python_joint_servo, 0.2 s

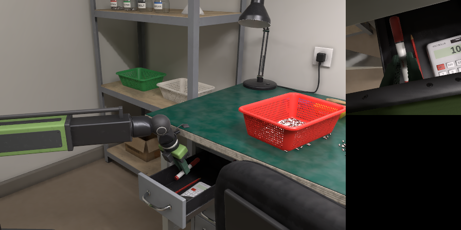R joints 77 171 16 -67 -36, 286 -759 62, 34 -33 -88, -70 -71 0, 16. Torso joints 284. Camera -849 -755 730, 93 3 -36, 3 -100 -1
arm.servo_j([1.352, 0.171, 0.284, -1.166, -0.629])
arm.gripper.move(0.016)
torso.move(0.284)

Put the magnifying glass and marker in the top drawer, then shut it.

arm.servo_j([1.353, 0.171, 0.286, -1.166, -0.631])
arm.gripper.move(0.000)
